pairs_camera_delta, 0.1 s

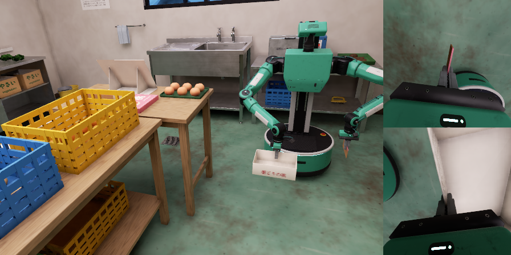R 573 197 1808, 6 90 44, -35 43 -83, 3. L 1034 136 1790, 7 90 43, -94 -8 33, 2. Base. Camera 1435, -7 -90 -43

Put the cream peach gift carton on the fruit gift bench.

R: position x=-2 y=-24 z=-12 rotation rx=-0.3 ry=+0.0 rz=+0.1 grip=-3 | L: position x=-2 y=-24 z=-11 grip=-2 | base forward=+0 left=+0 turn_left=+0.0
